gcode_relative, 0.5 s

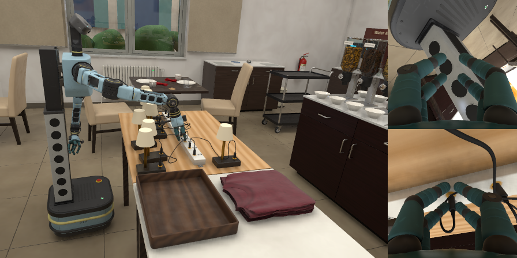R 552 -551 861, 30 -2 -95, 30 95 7, 4, tips 18 -10 131, 19 10 131, -19 11 131, -19 -11 131. L -26 223 473, -10 -77 -63, 66 -53 53, 17, tips 19 17 131, 19 -17 131, -19 -16 131, -19 17 131. Base. Camera 17 -1896 1465, 38 85 -36, 92 -39 7

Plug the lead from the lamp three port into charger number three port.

T1 G91 G1 X0.6 Y0.0 Z-5.5 A0.1 B0.2 C-0.2 S4.0
T1 M100 (middle) 0.0 -1.1 -0.1
T1 M100 (ring) 0.0 1.0 -1.0
T2 G91 G1 X0.0 Y0.0 Z0.0 A0.0 B0.0 C0.0 S17.6
